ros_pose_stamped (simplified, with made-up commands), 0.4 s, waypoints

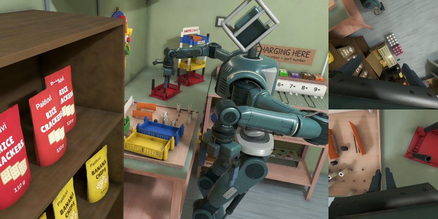R 478 -333 974, 6 0 -100, 20 -98 1, 14. L 121 559 1045, 1 0 -100, -79 61 -1, 110. Base. Camera 156 1295 1580, 17 -89 -42, -97 -22 7
right_pose: {position: {x: 0.4779, y: -0.3326, z: 0.9741}, orientation: {x: 0.994, y: 0.103, z: 0.029, w: 0.002}}
right_gripper: {position: 0.0137}
left_pose: {position: {x: 0.1207, y: 0.5585, z: 1.0446}, orientation: {x: -0.443, y: 0.896, z: -0.003, w: 0.003}}
left_gripper: {position: 0.1100}
base: {forward: 0.0000, left: 0.0000, turn_left: 0.000}

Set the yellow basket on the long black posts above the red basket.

right_pose: {position: {x: 0.4409, y: -0.1814, z: 0.9629}, orientation: {x: 0.958, y: 0.280, z: 0.062, w: -0.014}}
right_gripper: {position: 0.0150}
left_pose: {position: {x: 0.1207, y: 0.5586, z: 1.0440}, orientation: {x: -0.443, y: 0.896, z: -0.003, w: 0.003}}
base: {forward: -0.0001, left: -0.0001, turn_left: 0.000}
